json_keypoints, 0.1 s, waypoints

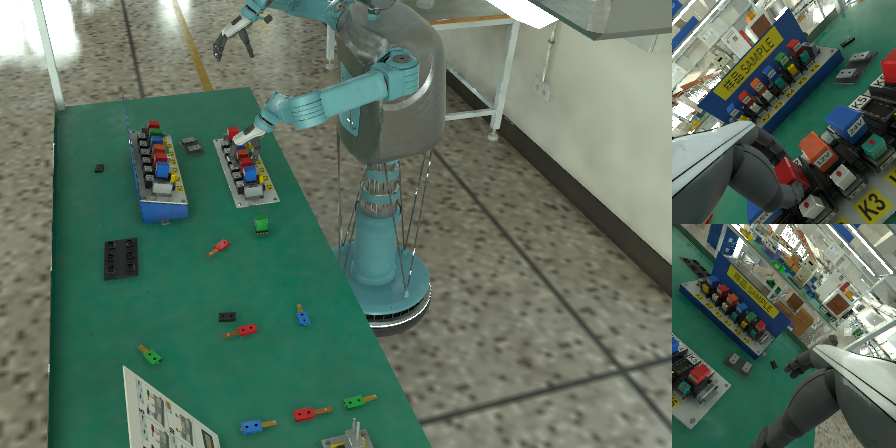R 440 -320 1077, 0 0 -100, 100 0 0, 96, tips 15 -11 123, 21 104 124, 4 105 125. L 484 31 865, 1 1 -100, -100 3 -1, 30, tips 15 -24 124, 20 -69 125, 4 -69 125. Base. Camera 806 1888 1993, -26 -76 -59, -95 30 3
{"right": {"points": [439.7, -319.9, 1196.5, 381.8, -320.0, 1076.5, 497.8, -320.1, 1076.6], "thumb": [15.3, -10.9, 123.4], "index": [21.3, 104.2, 124.3], "middle": [4.0, 105.2, 125.2]}, "left": {"points": [482.8, 29.0, 984.8, 459.1, 31.3, 864.6, 509.0, 30.0, 865.1], "thumb": [15.0, -24.0, 124.2], "index": [20.2, -68.9, 125.0], "middle": [3.9, -69.0, 124.8]}, "base": [0.0, 0.0, 0.000]}

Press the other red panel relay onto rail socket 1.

{"right": {"points": [442.6, -320.2, 1196.0, 383.5, -320.6, 1076.5, 499.5, -319.9, 1075.5], "thumb": [14.7, -11.6, 123.2], "middle": [4.1, 105.8, 125.1]}, "left": {"points": [482.4, 29.6, 976.1, 464.6, 32.2, 856.1, 500.6, 31.2, 856.1], "thumb": [17.3, -47.2, 117.2], "index": [20.1, -53.8, 121.1], "middle": [4.1, -61.5, 122.5]}, "base": [0.2, 0.2, 0.000]}
